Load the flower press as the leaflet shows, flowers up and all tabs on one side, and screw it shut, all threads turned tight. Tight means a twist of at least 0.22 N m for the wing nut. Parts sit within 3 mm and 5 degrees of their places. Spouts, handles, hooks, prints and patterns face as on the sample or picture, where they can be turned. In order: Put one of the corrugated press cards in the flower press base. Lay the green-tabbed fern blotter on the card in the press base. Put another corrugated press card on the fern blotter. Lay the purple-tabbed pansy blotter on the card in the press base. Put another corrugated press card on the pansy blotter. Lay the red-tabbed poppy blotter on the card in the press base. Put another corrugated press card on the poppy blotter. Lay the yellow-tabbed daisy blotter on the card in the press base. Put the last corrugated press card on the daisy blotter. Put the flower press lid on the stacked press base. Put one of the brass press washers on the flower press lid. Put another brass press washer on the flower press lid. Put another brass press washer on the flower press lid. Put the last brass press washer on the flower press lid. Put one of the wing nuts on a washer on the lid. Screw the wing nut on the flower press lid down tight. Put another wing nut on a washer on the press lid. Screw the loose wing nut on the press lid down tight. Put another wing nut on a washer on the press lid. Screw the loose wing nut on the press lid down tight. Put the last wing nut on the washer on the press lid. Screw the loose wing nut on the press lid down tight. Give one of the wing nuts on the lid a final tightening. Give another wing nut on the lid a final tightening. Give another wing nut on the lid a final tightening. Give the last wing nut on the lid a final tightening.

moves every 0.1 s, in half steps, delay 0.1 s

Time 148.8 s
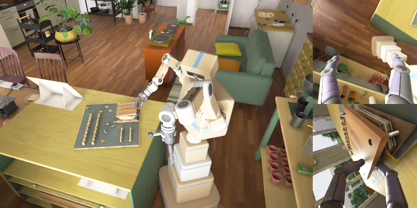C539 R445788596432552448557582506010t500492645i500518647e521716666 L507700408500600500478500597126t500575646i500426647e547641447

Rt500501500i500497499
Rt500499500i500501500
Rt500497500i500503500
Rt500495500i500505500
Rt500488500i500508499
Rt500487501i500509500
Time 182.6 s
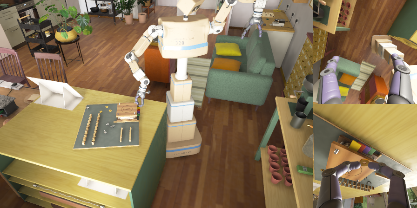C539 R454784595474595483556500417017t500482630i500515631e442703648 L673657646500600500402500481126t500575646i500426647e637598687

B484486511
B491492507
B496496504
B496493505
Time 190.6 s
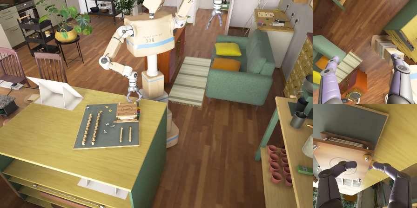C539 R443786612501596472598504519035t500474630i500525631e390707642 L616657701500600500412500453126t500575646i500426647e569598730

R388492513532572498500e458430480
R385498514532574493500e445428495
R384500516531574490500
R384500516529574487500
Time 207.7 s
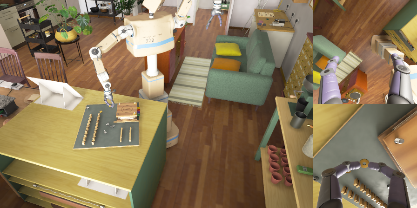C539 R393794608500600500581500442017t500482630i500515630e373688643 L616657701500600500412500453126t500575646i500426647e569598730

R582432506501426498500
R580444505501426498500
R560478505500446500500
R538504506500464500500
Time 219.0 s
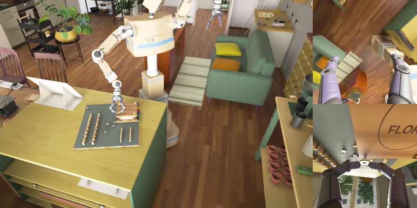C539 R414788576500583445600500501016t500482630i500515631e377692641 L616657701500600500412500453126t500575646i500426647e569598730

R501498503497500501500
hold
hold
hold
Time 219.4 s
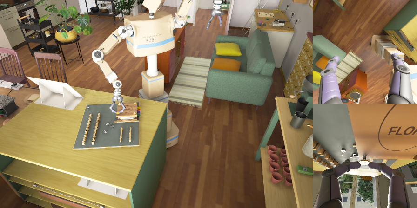C539 R414788576500583444600500501016t500482630i500515631e377693642 L616657701500600500412500453126t500575646i500426647e569598730

R500498504
hold
R500502504
R501504503
R501506503
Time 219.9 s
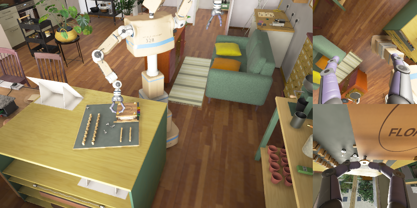C539 R414789576500583444600500501016t500482630i500515631e377693642 L616657701500600500412500453126t500575646i500426647e569598730

R501506503
R501506503
R501506503
R501506503
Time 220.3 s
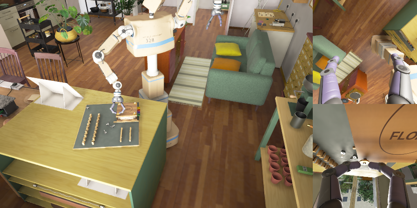C539 R414791576500583444600500501016t500482630i500515631e378695642 L616657701500600500412500453126t500575646i500426647e569598730

R501506503i500496498
hold
hold
hold
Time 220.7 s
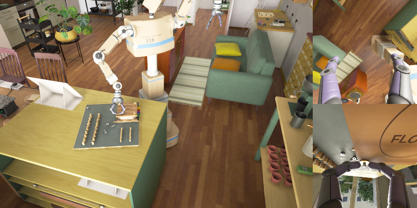C539 R414792576500583444600500501016t500482630i500515631e378696642 L616657701500600500412500453126t500575646i500426647e569598730

Rt500501499i500498499
Rt500500499i500500501
Rt500498500i500502500
Rt500495500i500505500
Rt500492501i500510500
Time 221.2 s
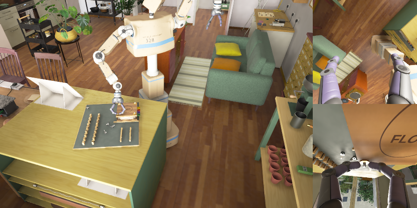C539 R414792576500583444600500501017t500482630i500515631e378696642 L616657701500600500412500453126t500575646i500426647e569598730

Rt500494500i500509500
hold
hold
hold
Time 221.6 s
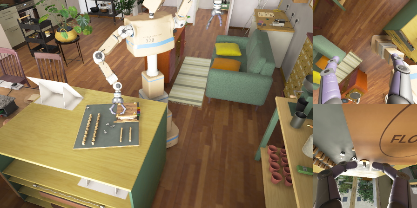C539 R414792576500583444600500501033t500475630i500524631e378696642 L616657701500600500412500453126t500575646i500426647e569598730

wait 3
R499484502
R499460502e490474494
R499444502
R501444503
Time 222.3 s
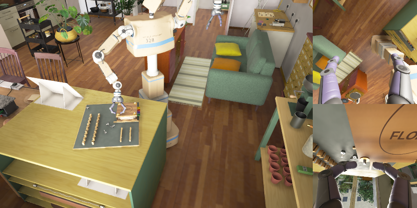C539 R414789576500583444600500501035t500474630i500525631e377693642 L616657701500600500412500453126t500575646i500426647e568598730

R501458503
R501478503
R501492503
hold
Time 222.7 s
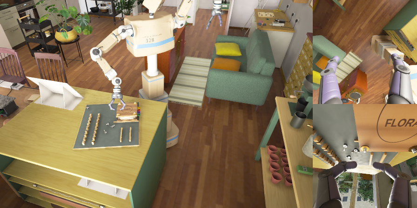C539 R414781576500583444600500501035t500474630i500525631e374688642 L616657701500600500412500453126t500575646i500426647e568598730

hold
Rt500498503i500502502
Rt500489510i500512510
Rt500475516i500530516
Rt500459514i500537514
Ri500532506
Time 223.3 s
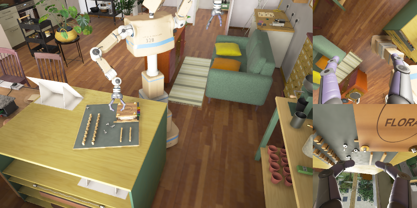C539 R414781576500583444600500501058t500463640i500537641e374688642 L616657701500600500412500453126t500575646i500426647e568598730

Rt500478500i500521500
Rt500490498i500512499
hold
hold
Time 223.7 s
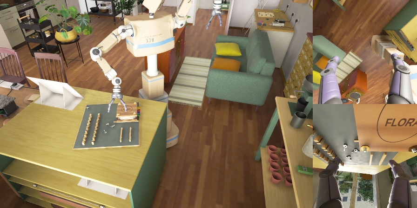C539 R414781576500583444600500501126t500428647i500571647e374688642 L616657701500600500412500453126t500575646i500426647e568598730

hold
hold
Re498512508
Re497524517
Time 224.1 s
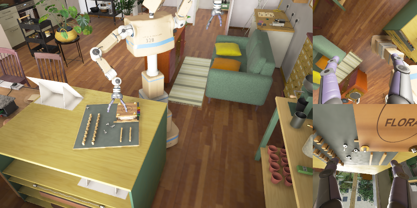C539 R414781576500583444600500501126t500426646i500574647e374688642 L616657701500600500412500453126t500575646i500426647e568598730

Re497530521
R501496503e497530521
Re499532522
Re500532523
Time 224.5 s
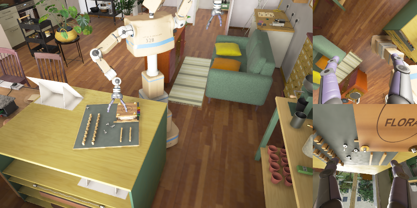C539 R414781576500583444600500501126t500426646i500574647e373693646 L616657701500600500412500453126t500575646i500426647e569598730

R501496503500500500500e504534525
Re505538526
Re507538527
hold
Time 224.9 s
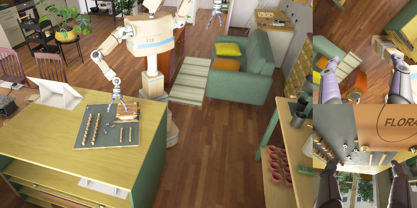C539 R414781576500583444600500501126t500426646i500574647e373700651 L616657701500600500412500453126t500575646i500426647e569598730

hold
hold
R498496499505522499500t500509500i500490500
R493494496511548497500t500512500i500488500
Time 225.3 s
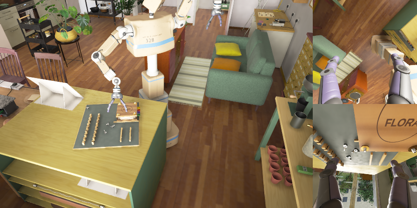C539 R414781576500583444600500501126t500426646i500574647e374702653 L616657701500600500412500453126t500575646i500426647e569598730

R491494492516574496500t500511500i500489500
R488494488519590495500t500508499i500490499
R488494488522598490500t500507500i500489500
R487494490520598486500t500506500i500489500
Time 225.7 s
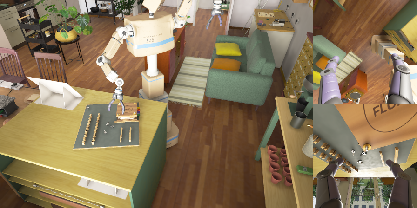C539 R411781574480588457590499456106t500439646i500561647e387711648 L616657701500600500412500453126t500575646i500426647e569598730

R486496492517598482500t500506500i500489500
R485496494513596482500t500507500i500489500
R482496494509598480500t500507500i500489500
R481494493506600478500t500508500i500488500
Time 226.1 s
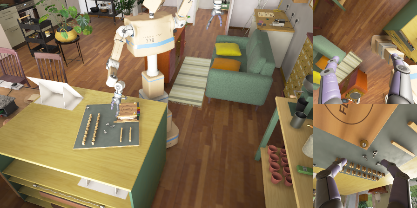C539 R408781572472595487542499409084t500447646i500547647e405711637 L616657701500600500412500453126t500575646i500426647e568598730

R481494493500596477500t500508500i500488500
R481494493494596478500t500508500i500488500
R480496495492596479500t500508500i500488500
R481498496488596481500t500509500i500487500
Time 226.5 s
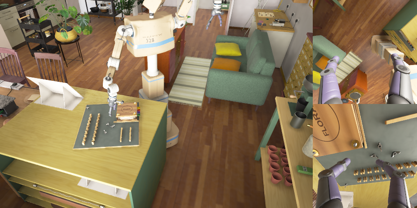C539 R404781571486599504472500404061t500456646i500534647e409703630 L616657701500600500412500453126t500575646i500426647e568598730

R481498496485596482500t500512500i500487500
R481500496481596484500t500512500i500494500
R480502498479598488500t500512500i500494500
R482506499476598493500t500512500
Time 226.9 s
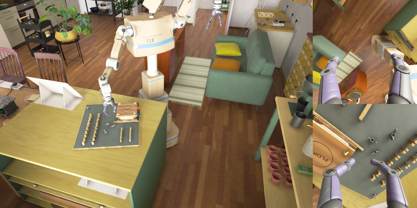C539 R401781569501600499418500443035t500469646i500520647e406707634 L616657701500600500412500453126t500575646i500426647e568598730

R485508498476598498500t500503499i500493498
R488512497477596500500t500511496i500481492
R488522497476596505500t500503499i500496498
R489532496477590507500t500511497i500489495
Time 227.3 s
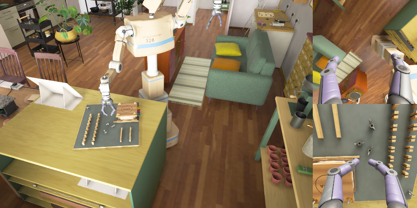C539 R397783567498598482400500510018t500479645i500513645e409718644 L616657701500600500412500453126t500575646i500426647e568598730

R493540496483564509500t500499502i500510504
R494542499491538507500t500501500i500501501
R497528501495516504500t500496502i500510504
hold
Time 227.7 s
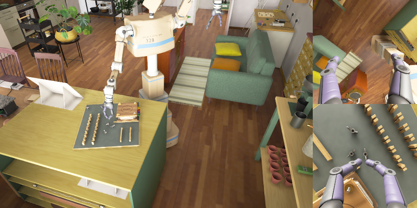C539 R395791566484596476416500555010t500484645i500511645e412721647 L616657701500600500412500453126t500575646i500426647e569598730

hold
hold
R501520505
R501542505
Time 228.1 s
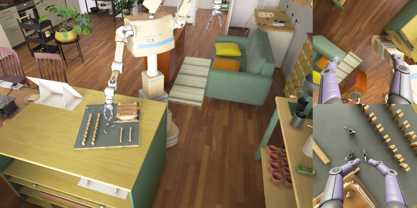C539 R395793566483595475418500557018t500482646i500516646e412721647 L616657701500600500412500453126t500575646i500426647e568598730

R501548503
R501538503
R501520503
R500504504
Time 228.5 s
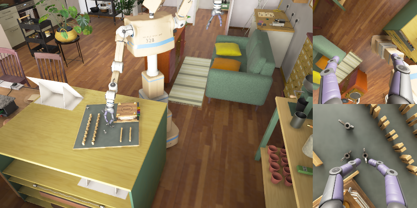C539 R395802566483595475418500557018t500482646i500517646e413718642 L616657701500600500412500453126t500575646i500426647e568598730

hold
hold
hold
hold
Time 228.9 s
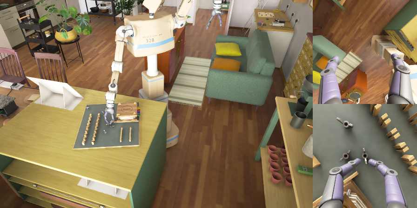C539 R395803566483595475418500557018t500482646i500517646e413717642 L616657701500600500412500453126t500575646i500426647e568598730

Rt500504500i500495500
hold
hold
Rt500504500i500495500
Ri500495500
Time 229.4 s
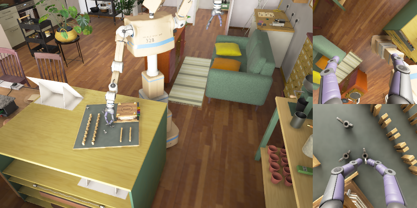C539 R395803566483595475418500557010t500486645i500512646e413717642 L616657701500600500412500453126t500575646i500426647e568598730

Rt500504500i500495500
Rt500504501i500495500
Ri500495500
Rt500501499i500496498
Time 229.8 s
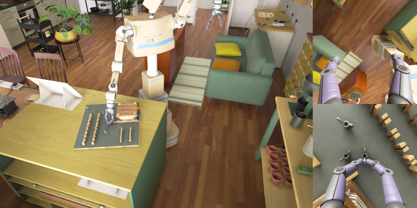C539 R395803566483595475418500557002t500490646i500508647e413717642 L616657701500600500412500453126t500575646i500426647e568598730

Rt500504497i500492495
Rt500507495i500487493
Rt500508496i500488494
Ri500489495
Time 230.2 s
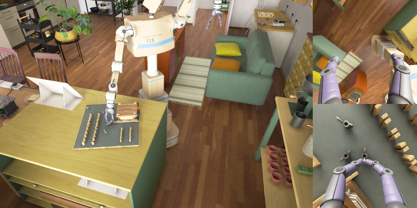C539 R395804566483595475418500557000t500490645i500506646e413717642 L616657701500600500412500453126t500575646i500426647e568598730

hold
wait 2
R502480504500498500500
R507454504500494500500
R530434513500476500500
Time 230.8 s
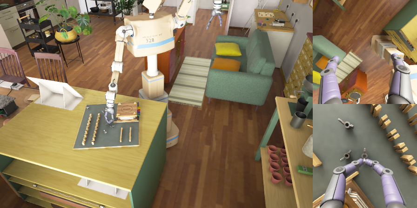C539 R395801566483595475417500556000t500491645i500506646e413718643 L616657701500600500412500453126t500575646i500426647e568598730

R561430522498448499500
R587436530500424500500
R598440534500412500500
R599444533500412500500
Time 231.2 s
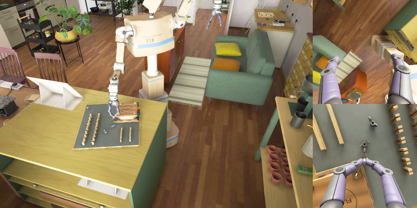C539 R409788570494595470402500520000t500491645i500506646e414727655 L616657702500600500412500453126t500575646i500426647e568598730

R600446531500410500500
R601448529501408498500
R601452529501408498500
R587470526501422498500e556482475
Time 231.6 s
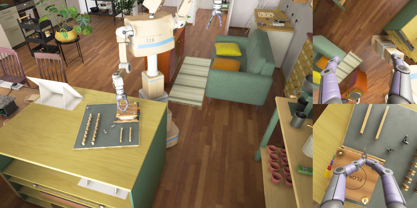C539 R429778576513595472409499458000t500491645i500506646e425729659 L616657701500600500412500453126t500575646i500426647e569598730

R563500519501444498500
R535516511501468498500
hold
hold
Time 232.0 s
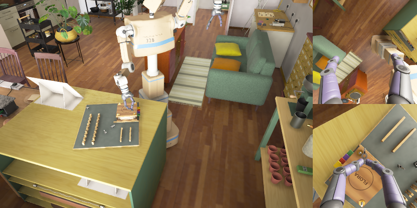C539 R441778579521595478429499430000t500491645i500506646e432727656 L616657701500600500412500453126t500575646i500426647e568598730

hold
hold
R509508505499500497500
R517518507498500496500
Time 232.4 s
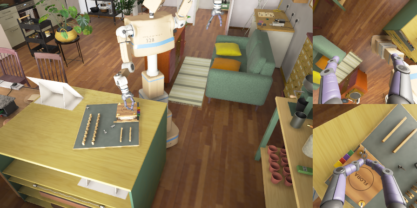C539 R441778579522595478429500429000t500491645i500506646e432727656 L616657701500600500412500453126t500575646i500426647e568598730

R517524510498500496500
R511522509498500496500
R506514506499500497500
hold
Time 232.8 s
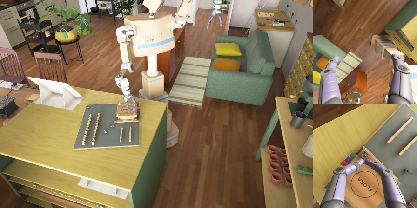C539 R445783581524594477429501429000t500491645i500506646e431729659 L616657702500600500412500453126t500575646i500426647e568598730

hold
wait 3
R497496501
hold
hold
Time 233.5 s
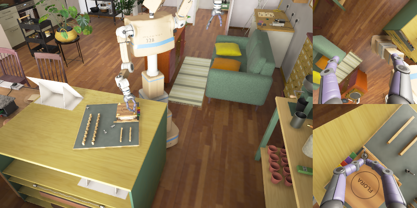C539 R445783581525594477429501429000t500491645i500506646e431729659 L616657701500600500412500453126t500575646i500426647e568598730

hold
R498496503
R497498505
R497500505
R498504503
R499504502
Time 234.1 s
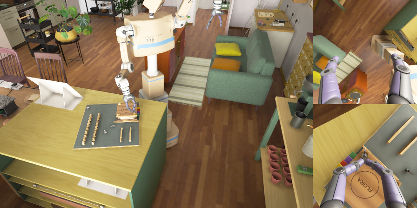C539 R444784581525594477429501429000t500491645i500506646e430729659 L616657701500600500412500453126t500575646i500426647e568598730

R499506502
R499506502
R499506502
R498502503
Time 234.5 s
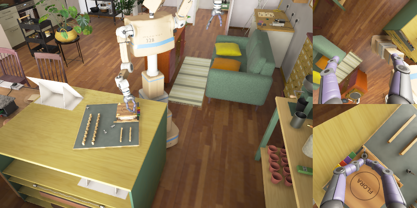C539 R444785581525594477429501429000t500491645i500506646e429729659 L616657701500600500412500453126t500575646i500426647e568598730

R498500503
hold
hold
R499498502
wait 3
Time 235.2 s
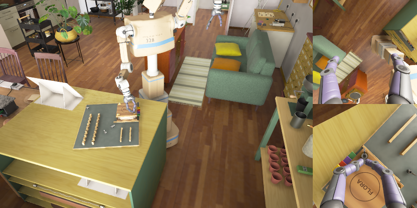C539 R444786581525594477429501429000t500490645i500507646e429729659 L616657702500600500412500453126t500575646i500426647e568598730

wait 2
Rt500505498i500494498
R498498503t500501500i500499500
Rt500498500i500502500
Rt500496500i500504500
Rt500493500i500509500
Rt500493500i500509500
R499496502t500496500
Ri500503500
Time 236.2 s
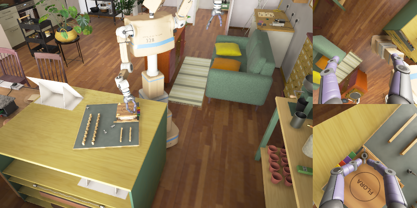C539 R444786581525594477429501429014t500484645i500514646e429729659 L616657701500600500412500453126t500575646i500426647e568598730

hold
Rt500500501
R499492502
R500482500502500504500
R503476499505490507500
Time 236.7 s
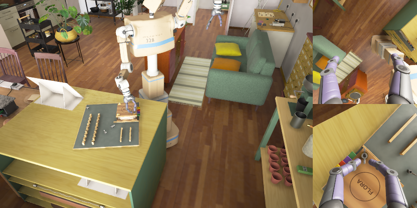C539 R444786581525594477429501429018t500482646i500517646e429729659 L616657701500600500412500453126t500575646i500426647e568598730

R505474496509468512500
R506476494511442516500
R507482492511420520500
R509490493507404523500
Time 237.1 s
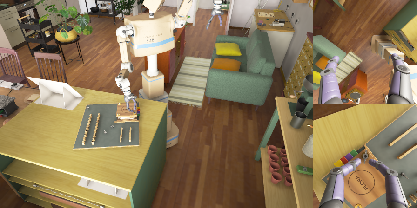C539 R445782580521597487445500416018t500482646i500517646e430725652 L616657702500600500412500453126t500575646i500426647e568598730

R507494495505394524500
R506494497501390522500
R505494499497390517500
R503496502496388511500
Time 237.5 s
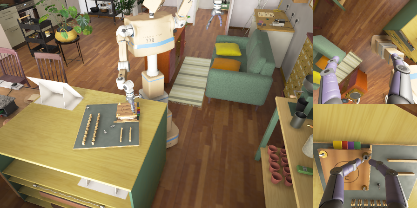C539 R447781579508600501515500401018t500482646i500517646e427715638 L616657701500600500412500453126t500575646i500426647e568598730

R503496502496388507500
R501496503495386504500
R501496503497386501500
R499500502500382500500
